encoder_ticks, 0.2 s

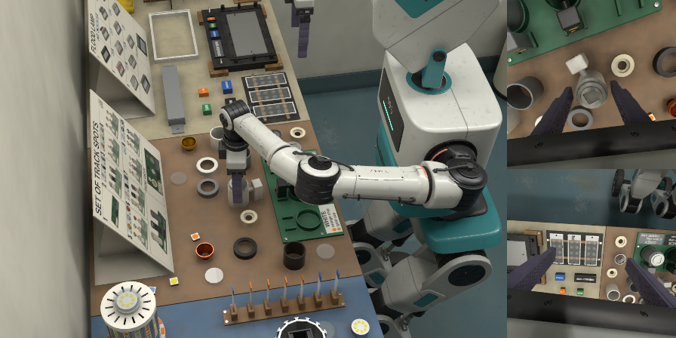R joints 147 77 -111 117 -63 115 -137, 310 -370 268, 0 0 -100, 0 100 0, 128. L joints 98 2 -103 68 -78 81 -122, 508 -23 57, 0 0 -100, 10 100 0, 69. Torso joints 278. Base. Camera 571 1162 1422, -6 -67 -74, -100 9 0
3720,2929,785,3375,1337,3359,491,128,3159,2074,871,2818,1164,2968,660,69,278,0,0,2048

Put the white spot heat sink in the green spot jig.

3720,2929,785,3375,1337,3359,491,128,3157,2074,870,2818,1162,2965,661,69,278,0,0,2048
